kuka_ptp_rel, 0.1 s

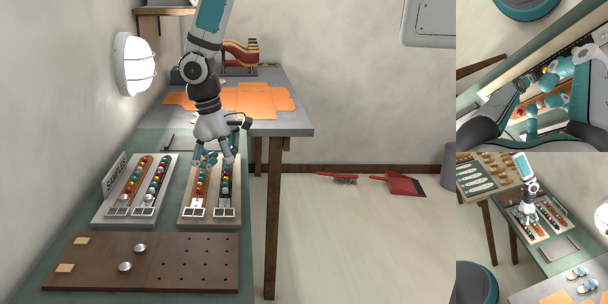R joints -8 67 93 -8 33 -10, 515 49 32, -22 -11 -97, 88 41 -24, 20, tips 0 -1 147, 26 -8 108, 16 22 108, -16 22 108, -26 -8 108. Torso joints 867. Base. Camera 134 798 437, 41 -82 -40, -90 -44 -1

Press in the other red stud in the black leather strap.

PTP_REL {A1 -0.01, A2 0.84, A3 -0.83, A4 -0.01, A5 0.05, A6 0.02}
GRIP(20.6)
SET_base({forward -0.3, left 0.0, turn_left -0.01})
